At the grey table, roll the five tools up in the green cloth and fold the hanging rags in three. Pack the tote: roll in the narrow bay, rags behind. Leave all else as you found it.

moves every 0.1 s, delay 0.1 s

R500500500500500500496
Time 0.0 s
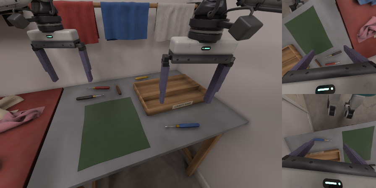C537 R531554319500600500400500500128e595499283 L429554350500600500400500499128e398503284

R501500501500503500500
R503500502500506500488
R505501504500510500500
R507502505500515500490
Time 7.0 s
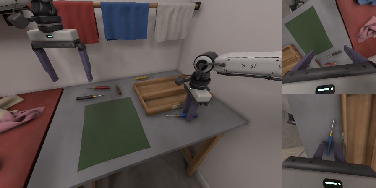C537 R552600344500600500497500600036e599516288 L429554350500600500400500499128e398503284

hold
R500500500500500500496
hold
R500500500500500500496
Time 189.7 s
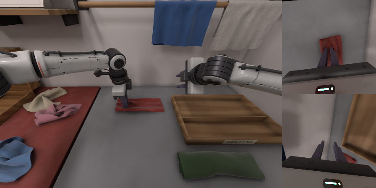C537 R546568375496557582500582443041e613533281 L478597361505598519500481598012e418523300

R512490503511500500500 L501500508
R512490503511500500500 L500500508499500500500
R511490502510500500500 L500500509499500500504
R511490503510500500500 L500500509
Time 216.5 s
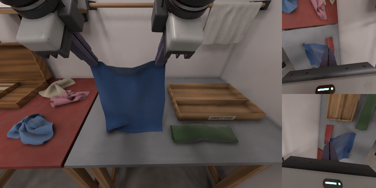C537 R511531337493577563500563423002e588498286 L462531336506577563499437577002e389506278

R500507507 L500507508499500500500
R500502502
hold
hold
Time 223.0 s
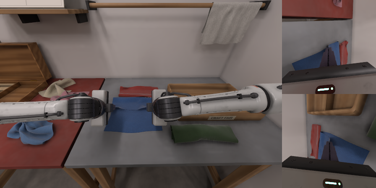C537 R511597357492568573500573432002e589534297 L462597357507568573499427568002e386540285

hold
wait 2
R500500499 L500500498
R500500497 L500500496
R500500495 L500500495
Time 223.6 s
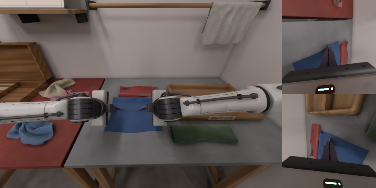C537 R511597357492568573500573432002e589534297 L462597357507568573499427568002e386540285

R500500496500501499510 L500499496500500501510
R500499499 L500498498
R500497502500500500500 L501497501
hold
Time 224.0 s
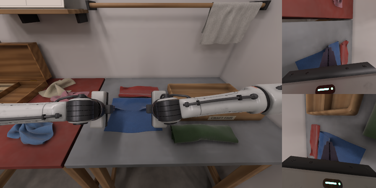C537 R511597356493568573500573432012e589534297 L461596355506568573500427568002e386539285

L500499501
hold
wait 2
R500498497 L500498497
R500496493 L500496493
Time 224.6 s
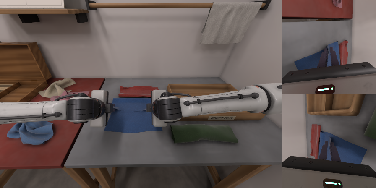C537 R511596356493568573500573432012e589534297 L462596355506568573500427568012e386539285

R500494488499500500500 L500494488499500499500
R500493486497500500503 L500493486497500499503
R501493485496500500500 L500493485495500500500
R501494484494500500506 L500494484494500500507
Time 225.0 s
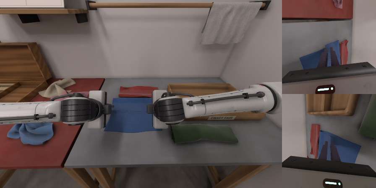C537 R511594351493570571500572430012e589532297 L462594351507569572499428570012e385538283

R503495485491501499500 L500496484491500501500
R505496486489501499504 L500496486489500501503
R507497488488500499500 L501497487488499501500
R507498489487500499504 L501497488487499501504
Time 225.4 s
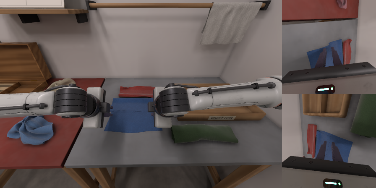C537 R512591345494578562500563422022e591529296 L462591344506578562500438578022e385534283

R506498490487501499500 L501498489487500501500
R506498491487501499504e499492499 L501498491487500501504
R505499491487501499500 L500499491487499501500
R504499491487501499503 L500500490487499501503
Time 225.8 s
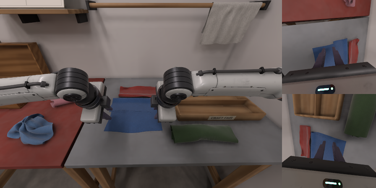C537 R515590340495589546500546411030e592526295 L462590339505589546500454589030e387531285

R502500490487500499500 L500500490487499501500e507494505
R500501490488500498503 L500501490488500501504e508493505
R499504490488500498500 L500504490488500502500
R500506491487500498503 L500506491487499502500
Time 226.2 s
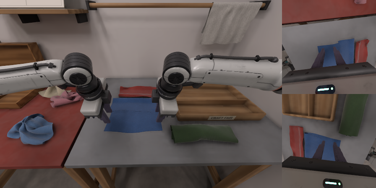C537 R516590336497596528501528404036e590525296 L462590335503596528500472596037e390528288

R501508492487501499500 L501508492487500501500
R500510492488501499500 L500510493488500501500
R500512494490500499500 L500511494490500501500
R500512496493500499500 L499512496493500501503
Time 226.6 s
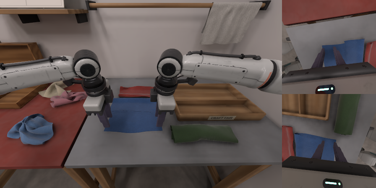C537 R516594332500600507500507400039e585529298 L462594331501600507500493600037e396530291

R500510498495500500500 L500510498496500500500
R500507499497500500500 L500507499497500500500
R500504500 L500504500
hold
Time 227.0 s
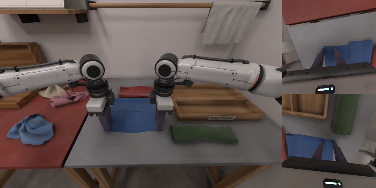C537 R516598331500600500500500400039e584531299 L462598330500600500500500600040e397532292

R500500500
hold
hold
hold
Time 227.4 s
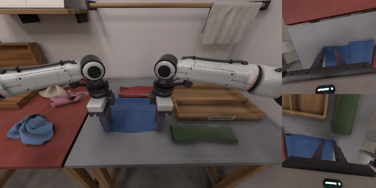C537 R516598331500600500500500400039e584531299 L462599330500600500500500600040e397532292

R500501500 L500501500
R500503500 L500504500
R500504500 L500507500
R500503500 L500508500
R500502500 L500507500
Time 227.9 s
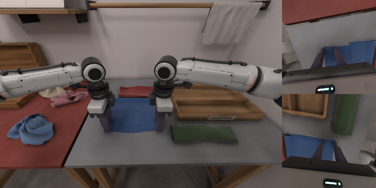C537 R516600331500600500500500400039e584531299 L462600330500600500500500600040e397533292

R500503500 L500508500500500500497
L500507500
R500501501 L500506500
L500505500
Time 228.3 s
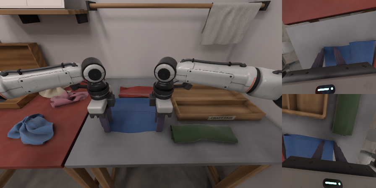C536 R516600331500600500500500400039e584532299 L462600330500600501500499600037e397533293

R500501501 L500504500
R500502501500500500496 L500504500500500500497
R500502502 L500503501
R500501503500500500493 L500503502500500500497
R500502503500500500504 L500504503
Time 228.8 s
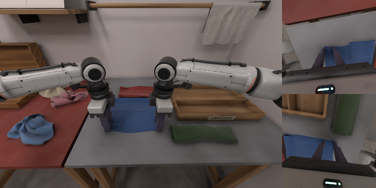C536 R516600331500600500500500400039e584532299 L462600330500600501500499600034e397533292

R500502503500500500504 L499504503500500500496
R500502503500500500505 L499504503
R500502503500500500504 L499504503500500500496
R500502503500500500504 L500504504
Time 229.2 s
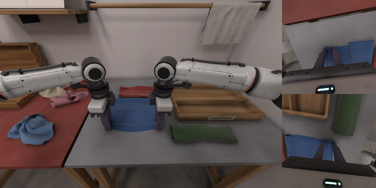C536 R516600332500600500500500400033e584532299 L462600331501600500500500600027e397533293

R500503503500500500493 L500504503500500500495
L500504503
R500503503 L500504503500500501496
R500503503 L499504503
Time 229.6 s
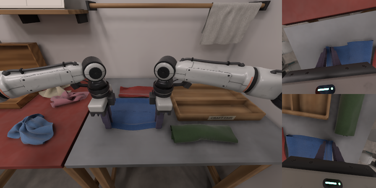C536 R516600333500600500500500400027e584532300 L462600332501600501500499600019e397533293

R500503503 L499504503500500500496
R500503503 L499504504
R500503503500500500493 L500504504500499500497
R500503503 L500504503
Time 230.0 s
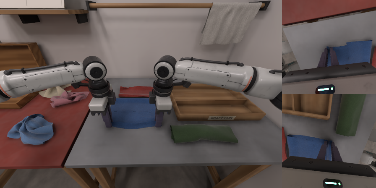C536 R516600334500600500501500400019e583532300 L462600333500600501500499600011e398533293

R500503502500500500496 L500504503500500500497
R500503503 L499504503
R500503502500500500497 L499504502
L499504502
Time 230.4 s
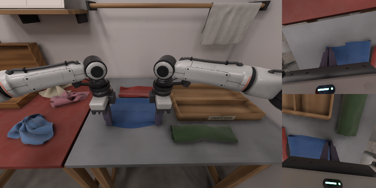C536 R516600335500600501501501400007e583532300 L462600334501600501500499600003e398534294

L499504502500500500497
hold
R500503500499500500497
L500504501500500501504
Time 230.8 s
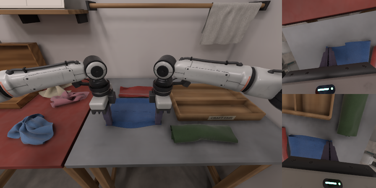C536 R516600335500600501501501400003e583532300 L462600334501600501500499600002e398534294

hold
R500503500500500500504 L499504501500500500500
hold
hold
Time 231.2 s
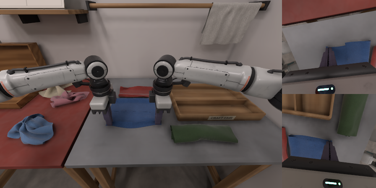C536 R516600335500600500501500400002e582532300 L462600334500600501500499600002e399533294

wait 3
R500500500 L499501501
R500496500 L499497501
R500491501 L499492502
R501487502 L499487503
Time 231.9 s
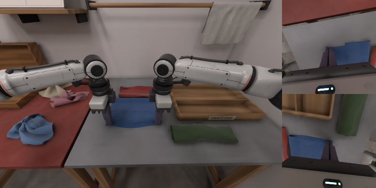C537 R516598335500600500500500400003e583531300 L462598334500600500500500600002e399533293

R501486502500500499500 L500486504
R500486503 L500487504499499500500
R500487504 L499487505
R500488505499500500500 L499488507
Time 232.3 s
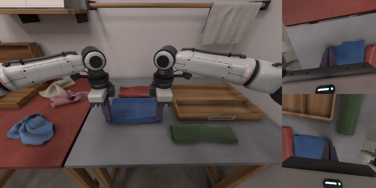C537 R516593336500600500501500400003e582529300 L462593336500600500499500600002e399531294

R500489507 L500489508
R500490509 L500490509500500501500
R500491510 L500491510
R501492511 L500492511499500500500
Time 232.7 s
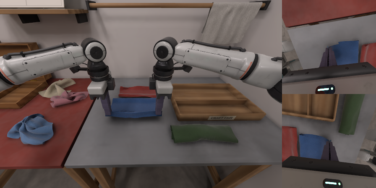C537 R516588340500600499501499400003e579527300 L462588340500600499499501600002e403528295

R500494512499500500500 L499494512
R500496513 L499496513
R500498514 L500498514
R501500514 L500500514500500501500
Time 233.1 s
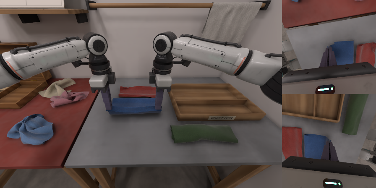C537 R516586345500600498501498400003e576526301 L462586345500600498499502600002e405528296

R500502514500500500500 L500502514
R500502514499500500500 L499502514499500500500
R500502514 L500502513
R500503513 L500503513
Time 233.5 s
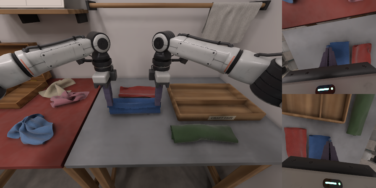C537 R516586352500600496501496400003e570527302 L462586352500600496499504600002e412528299

R500504513500500499500 L500503514500500500500
R500504514 L500504514
R500506513499500500500 L500506513499500500500
R500507512 L500507512
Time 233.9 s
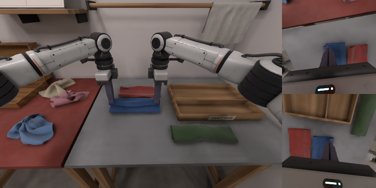C537 R516588357501600496501496400003e565528303 L462588357500600496499504600002e416529300

R500508511 L499508511
R500508511500500500500 L499509511500500501500
R500509511 L500510510
R500511510 L500510509
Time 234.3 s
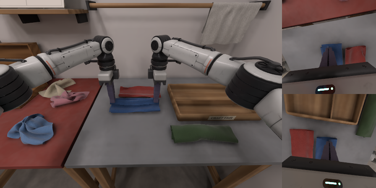C537 R516592363500600494500494400003e557530304 L462592362500600494499506600002e423531302

R500510508 L500509508
R501508506 L500509507
R500507504 L500507505
R500506503 L499505503
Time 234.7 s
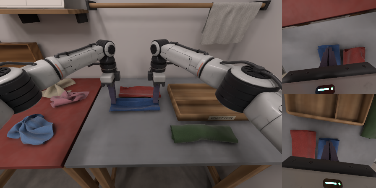C537 R516595365500600495500495400003e553532304 L462596365500600495499505600002e426533303

hold
L500501501
hold
hold
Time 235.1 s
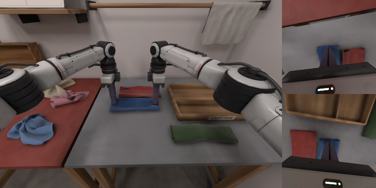C537 R516597366500600495500495400003e552533304 L461597366500600495499505600002e427533303

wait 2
R500500498500500500510 L500499497500500499510e495496500
R500500496499500500519 L500498495500500499519
R500499495 L500498495
R500499495500500500529 L500499495499500500529
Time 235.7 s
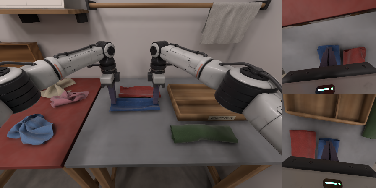C537 R516596365500600494500494400003e553533304 L462596365500600495499505600002e425532303

R500498494e512496500 L500498494
R500498494e511495499 L500498494
hold
R500500498
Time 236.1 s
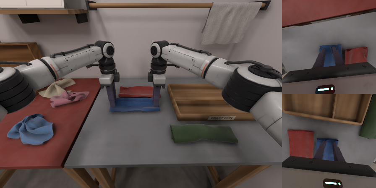C537 R516596362500600495500495400032e558532304 L461596362500600494499506600031e422532302

hold
R500500500
hold
hold
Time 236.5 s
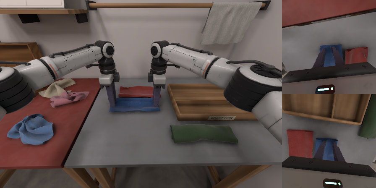C537 R516596362500600495500495400032e558531304 L461596362500600494499506600031e422532302

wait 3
R500500501
hold
hold
L500500499
